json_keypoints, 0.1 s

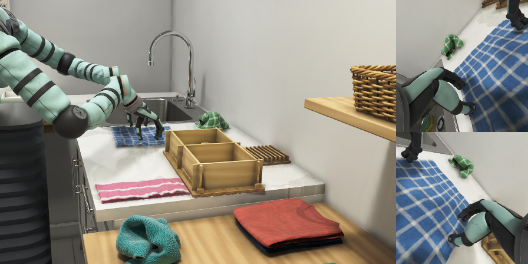R 496 -73 27, 1 0 -100, 100 2 1, 42, tips 13 12 104, 18 67 105, 4 67 105. L 500 113 27, 0 0 -100, -100 0 0, 42, tips 13 -12 104, 18 -67 106, 4 -66 105. Base. Camera 167 -1450 443, 33 90 -27, 94 -34 3
{"right": {"points": [494.7, -73.1, 146.8, 464.7, -73.2, 26.6, 526.6, -72.2, 27.0], "thumb": [12.6, 12.4, 104.4], "index": [17.7, 66.7, 105.0], "middle": [3.7, 67.2, 104.9]}, "left": {"points": [500.4, 112.5, 146.6, 469.4, 112.6, 26.6, 531.3, 112.6, 26.6], "thumb": [12.9, -12.0, 104.1], "index": [17.8, -66.5, 105.8], "middle": [3.8, -66.4, 104.8]}, "base": [0.0, 0.0, 0.000]}

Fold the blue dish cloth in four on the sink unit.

{"right": {"points": [494.9, -72.8, 146.3, 464.6, -72.4, 26.1, 526.7, -72.5, 26.5], "thumb": [12.7, 12.4, 104.4], "index": [17.4, 67.2, 105.4], "middle": [3.7, 67.1, 104.9]}, "left": {"points": [502.4, 111.7, 146.0, 471.4, 112.2, 26.1, 533.2, 111.2, 26.0], "thumb": [12.8, -11.9, 104.1], "index": [17.8, -66.4, 105.8], "middle": [3.8, -66.3, 104.9]}, "base": [0.1, 0.0, 0.000]}
